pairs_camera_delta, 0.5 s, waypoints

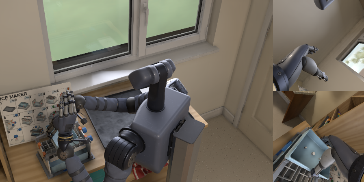R -403 226 1800, -15 64 75, -83 32 -45, 96, tips 16 -25 117, 20 113 121, 4 109 125, -13 109 121, -28 102 104. L -301 38 1418, -35 -88 31, -52 46 72, 96, tips 15 12 123, 21 -106 124, 4 -106 125, -13 -107 122, -28 -104 102. Base. Camera 1532, 3 -77 -64

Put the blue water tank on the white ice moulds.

R: position x=+0 y=+2 z=+1 rotation rx=-0.1 ry=+0.4 rz=-0.7 thumb thumb_x=-2 thumb_y=-10 thumb_z=-9 index index_x=+0 index_y=+14 index_z=-11 middle middle_x=+0 middle_y=+15 middle_z=-12 ring ring_x=+1 ring_y=+15 ring_z=-11 little little_x=-1 little_y=+17 little_z=-13 | L: position x=+0 y=+0 z=+0 rotation rx=+0.0 ry=+0.2 rz=+0.1 | base forward=+1 left=+0 turn_left=+0.0
